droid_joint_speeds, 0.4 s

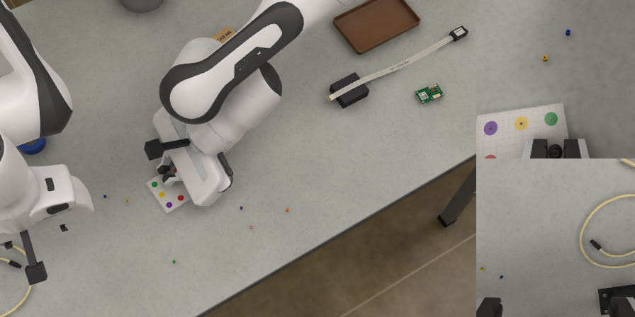R joints -1 -12 -14 164 -3 26 -175, 413 -445 154, 4 2 -100, -29 -96 -3, 80. L joints 8 65 56 112 62 -7 48, 388 -191 18, -12 -71 -69, -99 16 0, 12. Camera 913 -440 1248, -35 27 -90, 59 81 2

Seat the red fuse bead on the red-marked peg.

[0.00, 0.00, 0.00, 0.00, 0.00, 0.00, 0.00, 0.00, 0.00, -0.02, 0.00, 0.01, 0.01, 0.01, 0.01, 0.85]
